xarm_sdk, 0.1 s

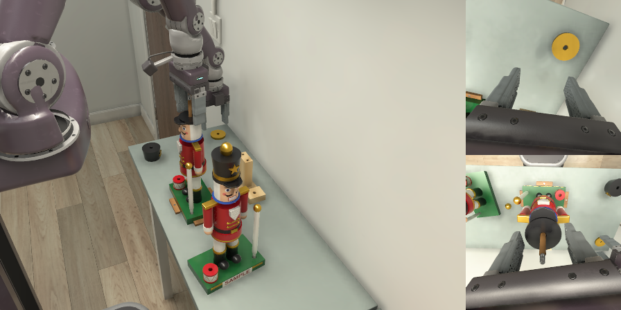R 383 11 287, 0 -1 -100, -20 98 -1, 65. L 541 251 85, 0 -7 -100, 99 11 -1, 71. Base. Camera 116 -797 780, 34 73 -59, 91 -42 1
right.set_servo_cartesian([383.0, 11.2, 286.5, -179.6, -0.2, -168.2])
right.set_gripper_position(592)
left.set_servo_cartesian([540.6, 251.5, 85.3, -179.6, 4.1, 96.4])
left.set_gripper_position(638)
base.move(0.0, 0.0, 0.0)

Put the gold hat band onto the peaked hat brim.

right.set_servo_cartesian([377.8, 7.7, 312.7, -179.6, -0.2, -164.2])
left.set_servo_cartesian([565.8, 276.0, 55.6, -180.2, 7.3, 106.9])
